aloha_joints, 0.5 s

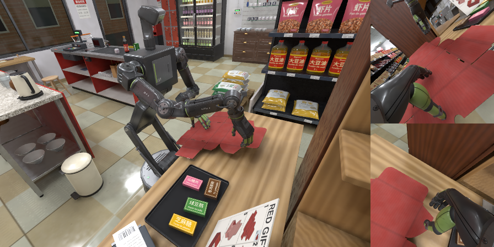R joints 66 8 -32 50 37 -88 24, 642 -118 938, -34 18 -92, 94 2 -34, 39, tips 15 20 124, 21 74 125, 4 75 125, -12 75 122, -28 77 109. L joints 8 23 -67 126 -33 -80 60, 338 18 811, 32 -3 -95, -93 16 -32, 96, tips 15 12 123, 21 -106 124, 4 -106 125, -13 -107 122, -28 -104 102. Torso joints 435. Base. Camera 835 -783 1477, -50 66 -56, 82 57 -7
[0.143, 0.401, -1.175, 2.192, -0.575, -1.396, 1.054, 1.00, 0.015, 0.012, 0.123, 0.021, -0.106, 0.124, 0.004, -0.106, 0.125, -0.013, -0.107, 0.122, -0.028, -0.104, 0.102, 1.146, 0.142, -0.563, 0.878, 0.642, -1.544, 0.414, 0.41, 0.015, 0.020, 0.124, 0.021, 0.074, 0.125, 0.004, 0.075, 0.125, -0.012, 0.075, 0.122, -0.028, 0.077, 0.109, 0.435, 0.000, 0.000, 0.000]

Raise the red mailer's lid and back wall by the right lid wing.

[0.115, 0.418, -1.206, 2.167, -0.695, -1.340, 1.111, 1.00, 0.015, 0.012, 0.123, 0.021, -0.106, 0.124, 0.004, -0.106, 0.125, -0.013, -0.107, 0.122, -0.028, -0.104, 0.102, 1.082, 0.129, -0.571, 0.811, 0.617, -1.420, 0.384, 0.42, 0.015, 0.019, 0.124, 0.021, 0.074, 0.125, 0.004, 0.074, 0.125, -0.012, 0.075, 0.122, -0.028, 0.077, 0.109, 0.435, 0.000, 0.000, 0.000]
